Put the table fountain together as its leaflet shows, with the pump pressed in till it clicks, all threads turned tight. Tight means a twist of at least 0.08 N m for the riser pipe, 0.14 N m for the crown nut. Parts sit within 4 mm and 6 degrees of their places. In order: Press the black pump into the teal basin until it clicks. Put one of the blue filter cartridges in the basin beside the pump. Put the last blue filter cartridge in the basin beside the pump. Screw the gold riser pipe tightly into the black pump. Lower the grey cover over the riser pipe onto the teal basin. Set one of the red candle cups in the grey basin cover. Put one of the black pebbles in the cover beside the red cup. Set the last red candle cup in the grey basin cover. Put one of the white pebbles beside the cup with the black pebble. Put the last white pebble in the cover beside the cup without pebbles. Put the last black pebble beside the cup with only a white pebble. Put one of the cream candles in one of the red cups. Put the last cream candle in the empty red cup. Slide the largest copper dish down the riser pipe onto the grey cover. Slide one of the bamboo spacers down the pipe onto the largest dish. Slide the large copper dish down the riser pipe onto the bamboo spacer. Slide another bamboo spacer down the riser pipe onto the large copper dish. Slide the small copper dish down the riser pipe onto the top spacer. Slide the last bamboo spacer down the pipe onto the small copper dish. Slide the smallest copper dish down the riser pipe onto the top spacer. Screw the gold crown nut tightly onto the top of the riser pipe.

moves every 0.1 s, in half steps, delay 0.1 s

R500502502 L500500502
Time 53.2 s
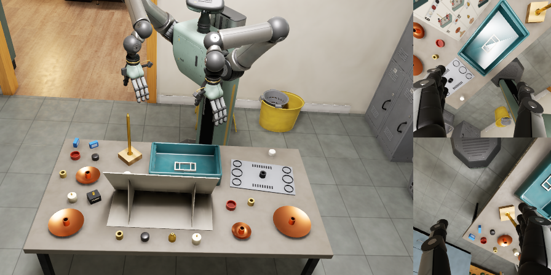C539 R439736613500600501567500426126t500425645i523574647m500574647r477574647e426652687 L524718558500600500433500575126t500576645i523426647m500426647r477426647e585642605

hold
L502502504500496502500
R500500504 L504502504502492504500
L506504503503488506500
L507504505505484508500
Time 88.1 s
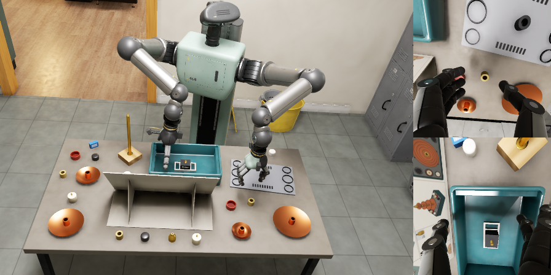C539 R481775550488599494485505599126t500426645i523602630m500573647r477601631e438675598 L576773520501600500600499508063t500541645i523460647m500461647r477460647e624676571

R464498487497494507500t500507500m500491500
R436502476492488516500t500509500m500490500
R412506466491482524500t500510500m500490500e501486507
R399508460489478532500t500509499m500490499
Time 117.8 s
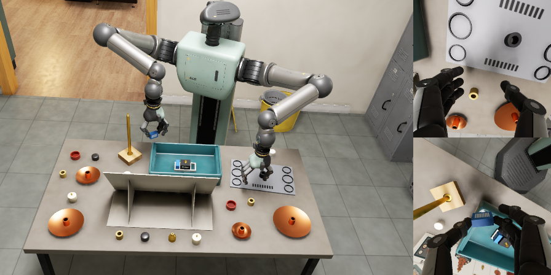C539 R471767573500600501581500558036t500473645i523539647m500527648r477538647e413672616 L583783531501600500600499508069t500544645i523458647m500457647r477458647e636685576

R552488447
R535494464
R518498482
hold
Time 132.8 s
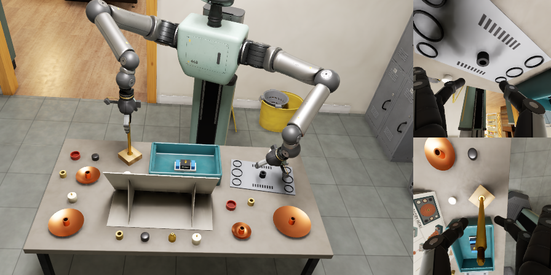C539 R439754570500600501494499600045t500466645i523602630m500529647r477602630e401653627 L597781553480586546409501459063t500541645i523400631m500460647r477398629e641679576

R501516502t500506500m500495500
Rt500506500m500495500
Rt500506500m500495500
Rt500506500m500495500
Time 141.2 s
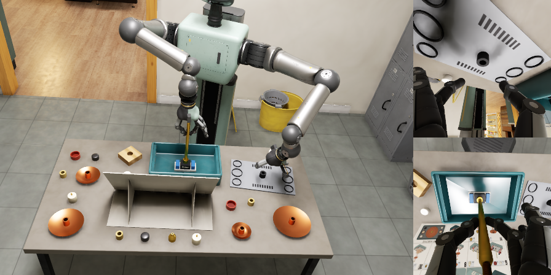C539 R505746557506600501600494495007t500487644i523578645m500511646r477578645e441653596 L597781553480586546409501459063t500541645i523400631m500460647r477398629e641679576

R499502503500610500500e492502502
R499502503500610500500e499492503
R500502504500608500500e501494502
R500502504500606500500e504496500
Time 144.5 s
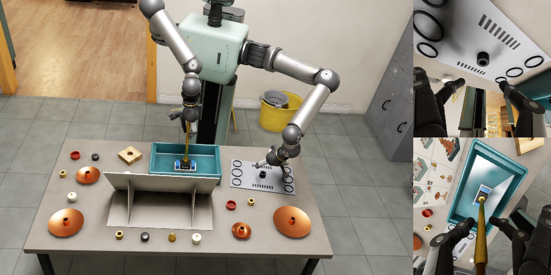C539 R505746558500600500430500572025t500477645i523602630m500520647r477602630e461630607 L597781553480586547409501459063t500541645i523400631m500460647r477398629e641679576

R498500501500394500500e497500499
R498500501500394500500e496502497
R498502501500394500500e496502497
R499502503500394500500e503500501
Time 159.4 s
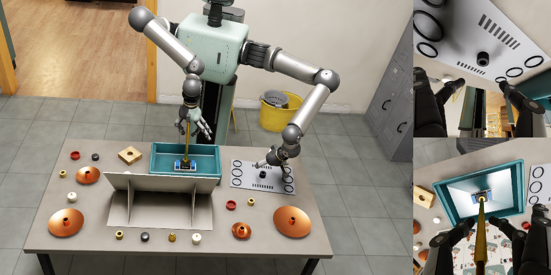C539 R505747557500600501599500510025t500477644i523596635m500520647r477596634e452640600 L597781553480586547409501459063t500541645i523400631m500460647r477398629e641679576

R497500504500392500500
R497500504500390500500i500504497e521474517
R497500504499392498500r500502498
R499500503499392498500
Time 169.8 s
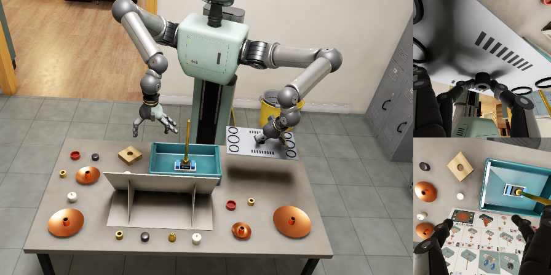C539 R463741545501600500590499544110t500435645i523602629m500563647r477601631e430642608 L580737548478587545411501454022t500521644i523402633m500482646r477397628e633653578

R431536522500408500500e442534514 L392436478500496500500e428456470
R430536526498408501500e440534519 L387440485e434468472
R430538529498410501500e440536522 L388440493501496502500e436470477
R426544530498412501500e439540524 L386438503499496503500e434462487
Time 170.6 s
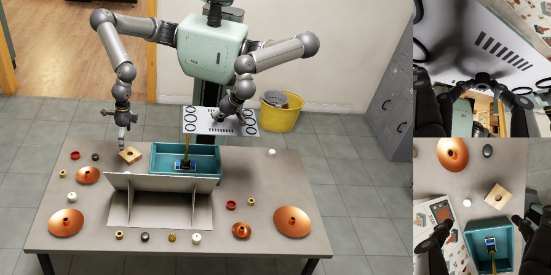C539 R437759554501600500497500600110t500435645i523602629m500563647r477601631e408657616 L531710547476587544414502449022t500521644i523402633m500482646r477397628e605639570

R499508503500494500500 L393450541499496503500e448492489
L400470541e451500485
R501502502 L412494535
L444532522
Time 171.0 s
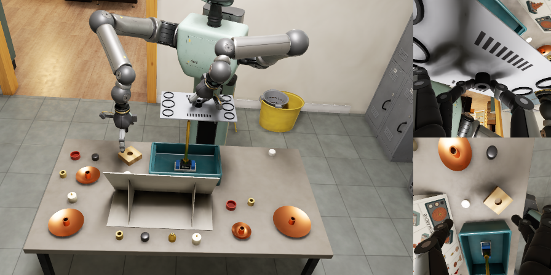C539 R437760554501600501495500600110t500435645i523602629m500563647r477601631e408657615 L509704555475587543415501448022t500521644i523402633m500482646r477397628e594638567

L477562508501498502500
L498570501
L503556501
L503530501
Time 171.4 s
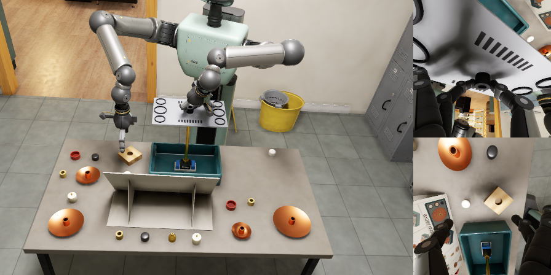C539 R437760554501600501495499600110t500435645i523602629m500563647r477601631e408657615 L505717556474586543415501447022t500521644i523402633m500482646r477397628e594646562

hold
hold
L502500504
hold
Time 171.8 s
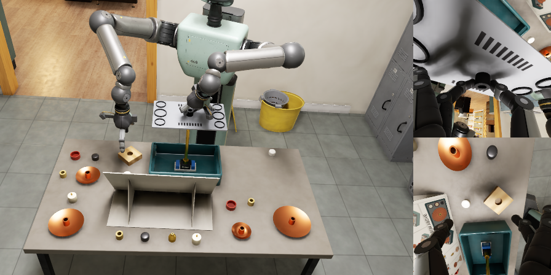C539 R437760554501600501495499600110t500435645i523602629m500563647r477601631e408657615 L505718556474586543415501447022t500521644i523402633m500482646r477397628e594647562

hold
R501500502
R503500501
hold
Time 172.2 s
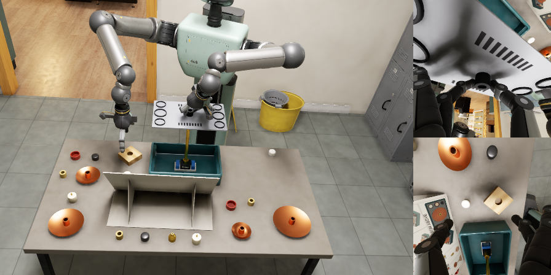C539 R437760554501600501495499600110t500435645i523602629m500563647r477601631e408657615 L505718556474586543415501447022t500521644i523402633m500482646r477397628e594647562

hold
hold
L500502500499502498500
L498506501500504496500
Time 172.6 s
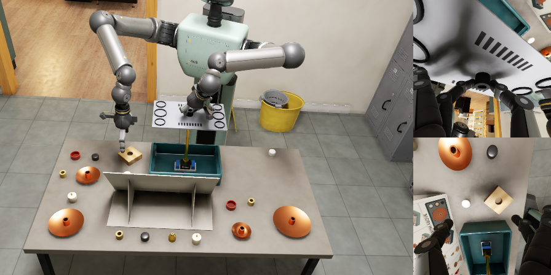C539 R437760554501600501495499600110t500435645i523602629m500563647r477601631e408657615 L505718556474586543415501448022t500521644i523402633m500482646r477397628e593647562

L498510501500504496500
L501512502
L501514502
L501514502
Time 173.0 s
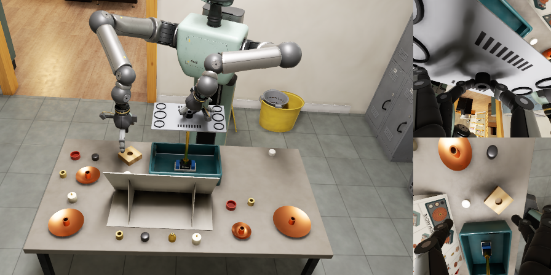C539 R437760554501600501495499600110t500435645i523602629m500563647r477601631e408657615 L505721556477587544414503449022t500521644i523402633m500482646r477397628e591647561

L501510502
hold
hold
hold
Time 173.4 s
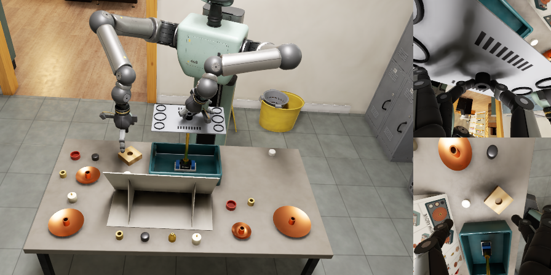C539 R437760554501600501495499600110t500435645i523602629m500563647r477601631e408657615 L505722556477587544414503449022t500521644i523402633m500482646r477397628e591648561

hold
L501506502
L501514502
L501522502
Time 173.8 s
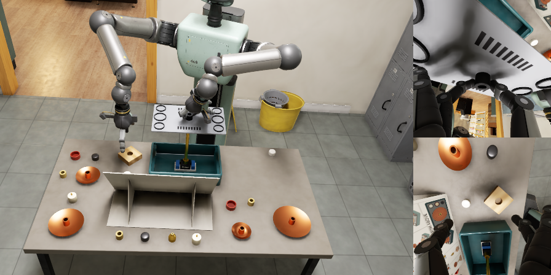C539 R437760554501600501495499600110t500435645i523602629m500563647r477601631e408657615 L505724556477587544414503449022t500521644i523402633m500482646r477397628e591649560

L501532502
L503562501
L503590501
L501602502
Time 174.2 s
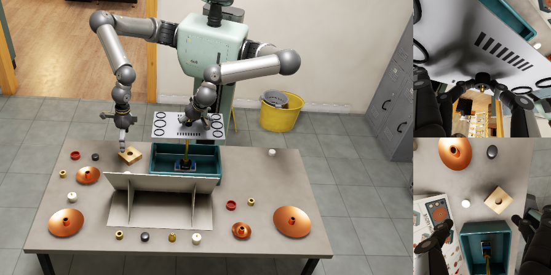C539 R437760554501600501495500600110t500435645i523602629m500563647r477601631e408657615 L505737556477587544414503449022t500521644i523402633m500482646r477397628e591655557

L501602502
L501596502e488546484
L501592502e489544485
L501584502e490544487
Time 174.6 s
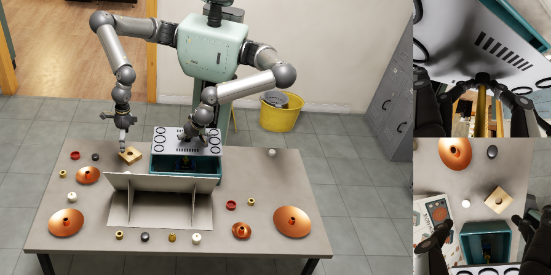C539 R437760554501600501495500600110t500435645i523602629m500563647r477601631e408657615 L505758556477587544414503449022t500521644i523402633m500482646r477397628e589666553

L501576502e490540489
L501554502
L501534502
L501514502
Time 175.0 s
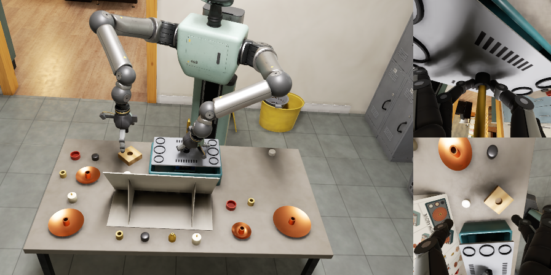C539 R437760554501600501495499600110t500435645i523602629m500563647r477601631e408657615 L505771556477587544414503449022t500521644i523402633m500482646r477397628e586673551

hold
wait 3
Rt500498500i500496503m500502500r500499501
Rt500495501i500487510m500505501r500490508 L501500502
Rt500492500i500478514m500508500r500484510
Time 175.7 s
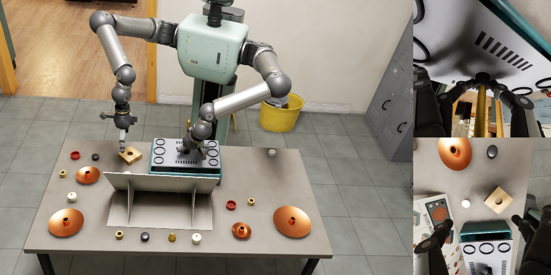C539 R437760554501600501495499600112t500434645i523600631m500564647r477600632e408657615 L505771556477587544414503449022t500521644i523402633m500482646r477397628e586673551

Rt500493500i500476514m500508500r500480512
Rt500494500m500506500r500485508
Rt500496500m500503500r500489505
hold
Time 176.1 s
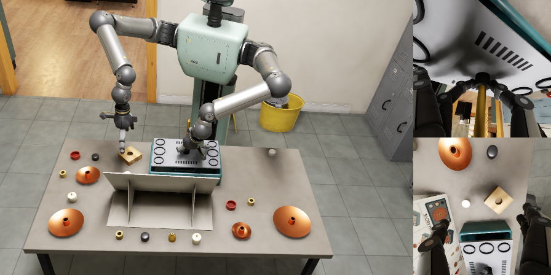C539 R437760554501600501495499600126t500425645i523575646m500574647r477578645e408657615 L505771556477587544414503449022t500521644i523402633m500482646r477397628e586673551

hold
R478504506t500502500i500497500m500498500r500497501 L501504502
R451510510t500506500i500494500m500494500r500494500e475516518 L500514500
R416524515t500509500i500492500m500492500r500491500e459532530 L500528500
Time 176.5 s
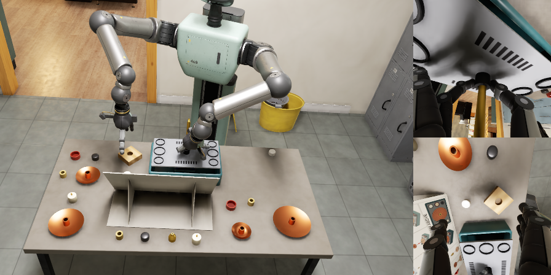C539 R434760554501600501495499600126t500426646i523572647m500573647r477574647e406659617 L506772556477587544414503449022t500521644i523402633m500482646r477397628e586674551

R391536518t500510499i500491500m500490500r500490500e454542535 L500536500
R377544520t500509499i500490500m500490500r500490500e453548540 L500532500497500499500
R375544521t500508500i500489500m500490500r500490500 L501520502
R375544521t500506500i500489500m500490500r500489500e468544531 L501512502
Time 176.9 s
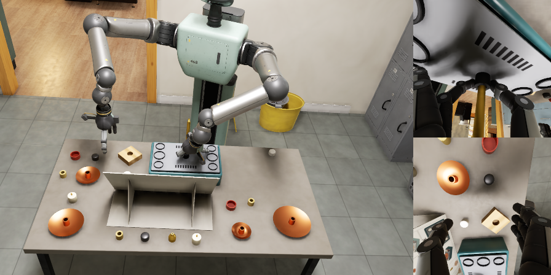C539 R411768558501600501495499600106t500437645i523560647m500560647r477561647e396668625 L505779556478588543414503449022t500521644i523402633m500482646r477397628e584678551

R379542519t500506500i500489500m500489500r500489500e474544525 L501508502
R383542520499500503500t500507500i500496500m500496500r500496500
R398538517t500507500i500496500m500496500r500496500e487538510
R428536512t500504500i500500499m500500499r500500499
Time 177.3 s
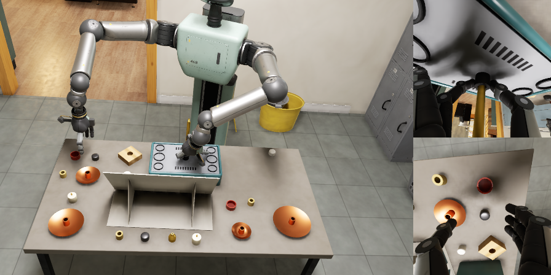C539 R385777562501600501495499600089t500444646i523550647m500551647r477551647e392677629 L505780556478588543414503449022t500521644i523402633m500481646r477397628e584679550

R458536509i500496500m500496500r500496500 L503500501
R484520503t500499499i500499500m500499500r500499500
Rt500502499m500499500r500499500
R503500501498500501500t500503500i500499500m500499500r500499500
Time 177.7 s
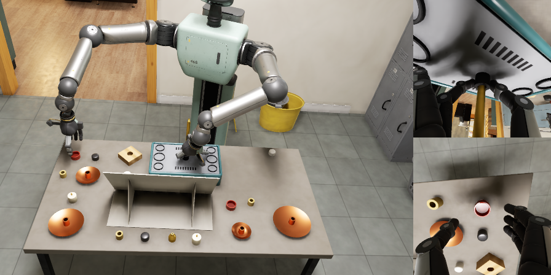C539 R377783563501600501495499600084t500446645i523548647m500548647r477548647e392680629 L505780556478588543414503449022t500521644i523402633m500481646r477397628e584679550

Rt500512500i500494500m500494500r500494500
R501504502t500502500i500498500m500499500r500498500 L501500502t500486495i500499499m500522491
R501524502t500503500i500496500m500496500r500496500 Lt500495499m500508498
R504546503t500504500i500495500m500494500r500494500e501536493 Lt500501500i500499500m500500501
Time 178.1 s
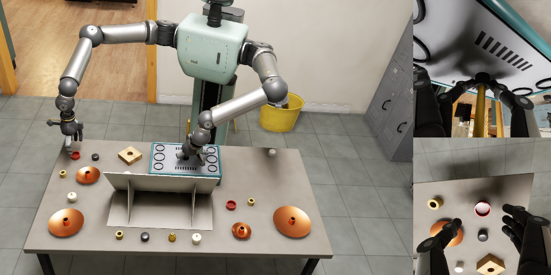C539 R377785563500600500495500600076t500452645i523545647m500545647r477545647e391681629 L505780556478588543414503449023t500521644i523403634m500481646r477397628e584679550

R504554503t500508500i500491500m500491500r500491500e501544493 Li500499499m500499500
R502546504t500510500i500489500m500489500r500489500 Lt500501499
R501536502t500510500i500488500m500489500r500489500 L503500501m500500499
R503528501t500510500i500489500m500489500r500489500 L503500501t500503500i500501501m500498499
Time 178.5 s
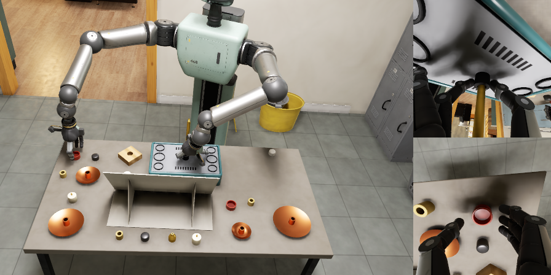C539 R377794564501600500495500600059t500459645i523535647m500536647r477535647e392688627 L505780556478588543414503449026t500523644i523402633m500479647r477397628e584678550

R503520501t500511500i500495500m500495500r500495500 Lt500507500i500498499m500493499
R502512499t500505500i500496500m500496500r500496500 Lt500511500i500497498m500489500
R501506502t500506500 Lt500513501i500497497m500488501r500500501
Rt500505499i500497500m500497500r500497500 L502498499t500513501m500488501
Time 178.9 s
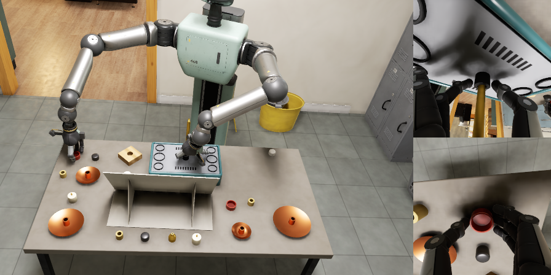C539 R377798563500600500495500600042t500468645i523528647m500528647r477528647e392690627 L505780556478588543414503449041t500530644i523400632m500471646r477397628e584678550

Rt500510497i500495499m500494499r500495499 L506488493t500513500i500498498m500488500
Rt500515495i500492498m500491497r500492498 L511476486t500509500m500491500
Rt500511497i500495499m500491498r500495499 L520462468499498498500i500499499
Rt500508498 L527456459496498497500
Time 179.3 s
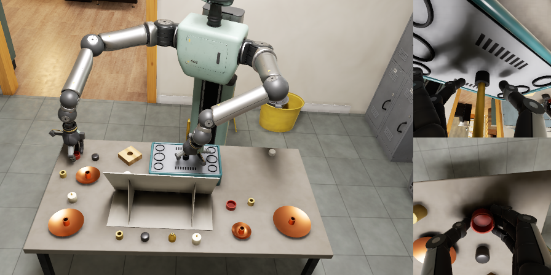C539 R377798563500600500495500600039t500473644i523521645m500530647r477522645e392690627 L507776553478588543414503449067t500543645i523398630m500459647r477397629e586675551

Rt500503500i500500501m500491499 L519470471
Rt500501500i500502500m500492499r500501500 L507492492499500498500
Rt500501500i500502500m500493499r500502500 L503502501
Rt500501500i500502500m500494499r500502501
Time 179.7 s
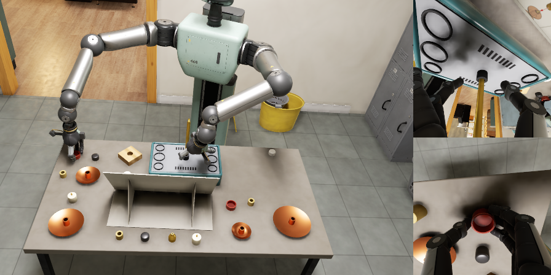C539 R377798564500600500495500600039t500472644i523521646m500529647r477521646e392690627 L510771548479589541415504448069t500544645i523398629m500457647r477397629e587672552

Rt500501500i500502501r500502501
Rt500501500m500495499
Rr500501500 Lt500502500i500501501m500498500r500502501
Rt500501500 Lt500510502i500507506m500491501r500508506
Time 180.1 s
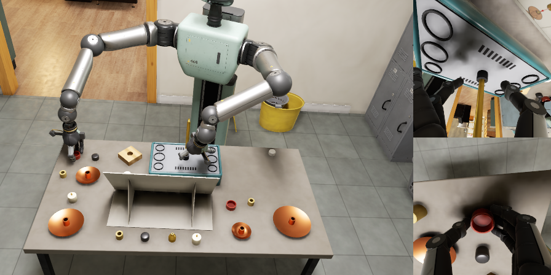C539 R377798564500600500495500600040t500471645i523524647m500529647r477524646e392690627 L510771548479589541415504448070t500545645i523398629m500457647r477398629e587672552

Lt500521503i500518513m500480502r500518513
Lt500524501i500524515m500478501r500523515
Lt500521499i500522512m500479499r500521512
Li500513506m500486498
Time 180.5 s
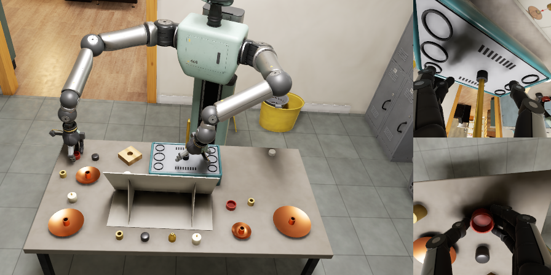C539 R377798564500600500495500600040t500470645i523524647m500528647r477524646e392690627 L510771548479589541415504448116t500568647i523420644m500434648r477420644e587672552

Lt500508497
Lt500504498
hold
R501490502 L511498495499498498500t500498499i500504500m500504500r500504500
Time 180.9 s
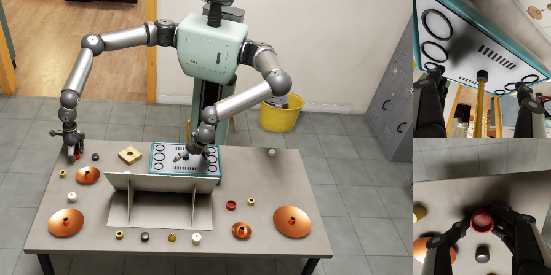C539 R377798564500600500495500600040t500470645i523524647m500528647r477524646e392690627 L510771548479589541414504448126t500574645i523425646m500426647r477425647e587672552

R501474502t500501500i500501500 L529494482496498497500t500494500i500508500m500507500r500508500
R513460500r500501500 L557498471493496494500t500491500i500510500m500510500r500510500
R536456496500502500500 L588512465487492491500t500490500i500510500m500510500r500510500
R566458495500504500500 L608524462482488486500t500491500i500510500m500510500r500510500
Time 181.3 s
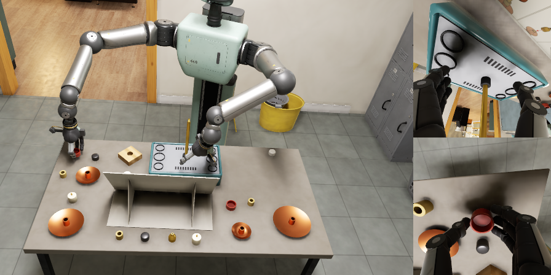C539 R382789563500600500496500600041t500470645i523525647m500528647r477525646e391686629 L525772541482592534417505444108t500564645i523438647m500438647r477438647e594670553

R597464494500506500500 L614528460479486483500t500492500i500510500m500510500r500510500e566504513
R618470493500508500500 L616528454478484482500t500494500i500511500m500510500r500511500e567512515
R627474493502510499500 L613526454476484482500t500494500i500505500m500509500r500509500e563516517
R629476492502510499500 L604524444476484482500t500493500i500505500m500503500r500504500e549512515
